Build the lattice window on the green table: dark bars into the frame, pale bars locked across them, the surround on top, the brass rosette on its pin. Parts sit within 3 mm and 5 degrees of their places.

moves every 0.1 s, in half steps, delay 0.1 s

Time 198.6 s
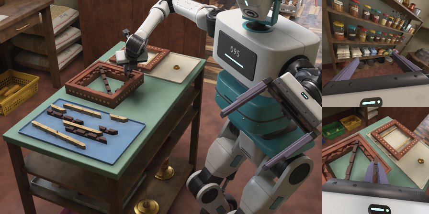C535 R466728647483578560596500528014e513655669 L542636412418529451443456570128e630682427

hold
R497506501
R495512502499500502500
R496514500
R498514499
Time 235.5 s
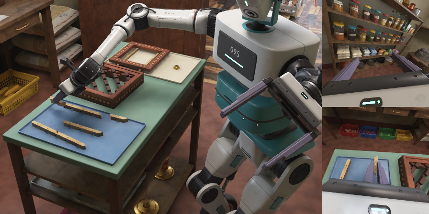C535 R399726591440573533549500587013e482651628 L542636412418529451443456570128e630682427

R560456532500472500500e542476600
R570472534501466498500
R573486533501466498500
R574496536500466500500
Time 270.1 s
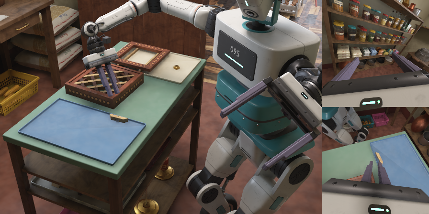C535 R457723586540582459429500430020e493648650 L543636412418529451443456570128e630682427

R509518447503444503500e448494413
R510530452503448503500
R509536465501462503500
R503536482499480502500
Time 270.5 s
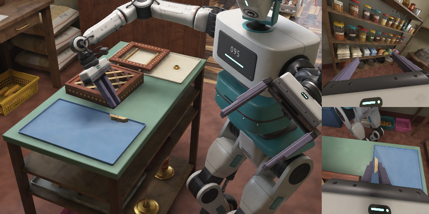C535 R459729576551583478460500408020e483649632 L542636412418530451443456570128e630682427

R500524496
R500510500
hold
R500500500500500500500
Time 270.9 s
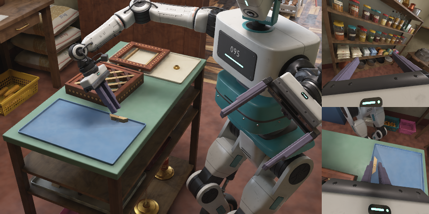C535 R460732575551584479463500407020e483650631 L543636412418529451443456570128e630682427

hold
R500500500500500500504
R499502502
R497508501502500501500
R498518499
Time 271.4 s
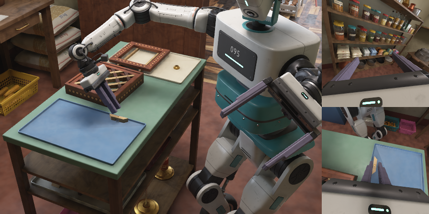C535 R459732576551584480463500407020e482651630 L543636412418529451443456570128e630682427

R500530500
R500530500
R500522500
R500512500
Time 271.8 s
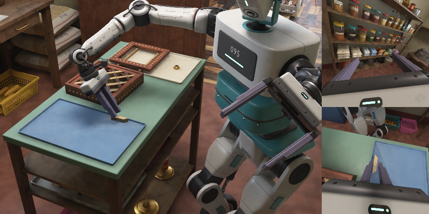C535 R459738575551584480463501407024e482654629 L542636412418529451443456570128e630682427

hold
hold
R500500500500500500476
hold
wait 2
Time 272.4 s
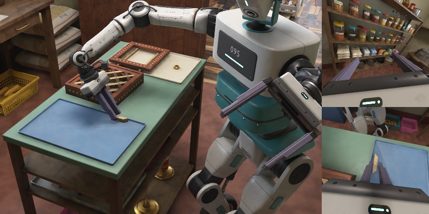C535 R459739576551584480463501407015e482654629 L542636412418529451443456570128e630682427

hold
R500494500
R500482500
R500468500
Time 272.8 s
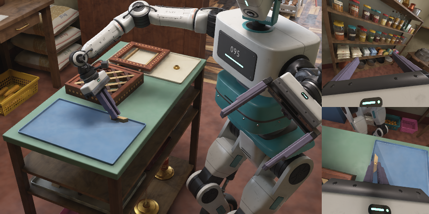C535 R459738576551584480463501407013e482653629 L542636412418529451443456570128e630682427

R500456500
R500454500
R500456500
R499454508500508500500e507476518
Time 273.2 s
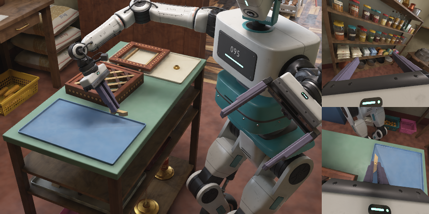C535 R459729575551584480463500407013e483649632 L543636412418529451443456570128e630682427

R495450522500520500500e520474541
R490454539500536500500e532480563
R485470557499552497500
R481484566499560497500
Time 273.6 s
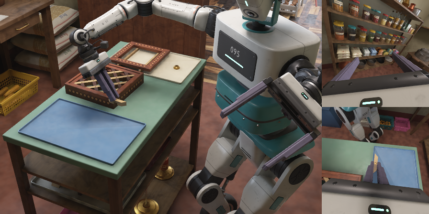C535 R457719582545584470445500417013e490645645 L543636412418529451443456570128e630682427

R479492569500562500500
R479496569500560500500
R477498569500560500500
R477500570500560500500
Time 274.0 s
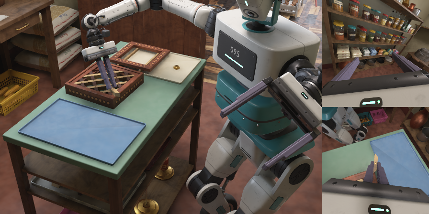C535 R453717597527584452413500451013e504648662 L543636412418529451443456570128e630682427

R477500570500560500500
R478500573500562500500
R478500573500562500500
R477500575500560500500
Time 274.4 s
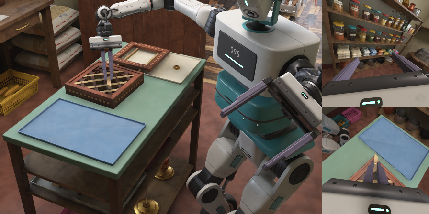C535 R448717613502584445400500497013e520654673 L542636412418529451443456570128e630682427

R474500576500560500500e563528527
R476502577502562501500e562532522
R478500578500562500500
R477500579500560500500
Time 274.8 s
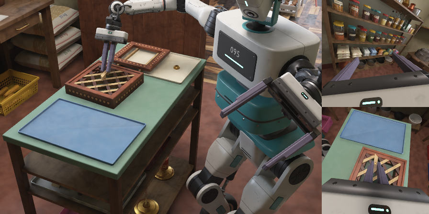C535 R443717630477584451409500543013e534660678 L542636412418529451443456570128e630682427

R478502582501560498500
R479504580500562500500e538512507
R480508583502562501500e533512505
R482514579502558501500
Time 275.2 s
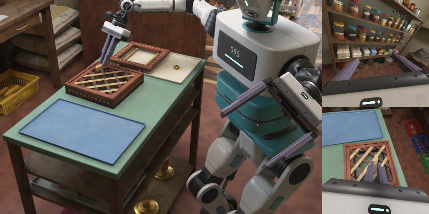C535 R438718648457584466439500579013e543663680 L543636412418529451443456570128e630682427

R483526571500554500500
R488532554500540500500
R496534531500522500500
R499524513500510500500
